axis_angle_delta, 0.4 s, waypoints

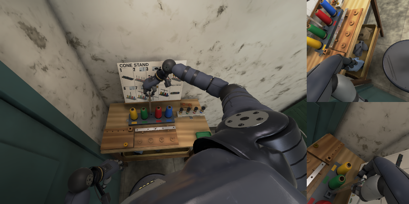R 530 -279 277, 0 0 -100, 48 88 0, 0, tips 16 36 124, 16 59 125, 7 45 63, -10 43 56, -22 41 51. L 268 97 141, -13 25 -96, -34 90 28, 96, tips 15 12 123, 21 -106 124, 4 -106 125, -13 -107 122, -28 -104 102. Base. Head -33 52. Camera 114 -41 823, 52 -33 -79, -54 -84 0

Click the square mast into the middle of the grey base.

right position: 0.0 0.0 0.0; rotation: -0.82 -0.57 0.01 0.1; gripper: 0.0; thumb: 0.1 1.0 -0.3; index: 0.1 -0.9 -0.3; middle: 0.0 0.0 0.0; ring: 0.0 0.0 0.0; little: 0.1 -0.1 0.1
left position: 0.0 0.0 0.0
base: 0.0 0.0 0.0
head: 0.2 0.0
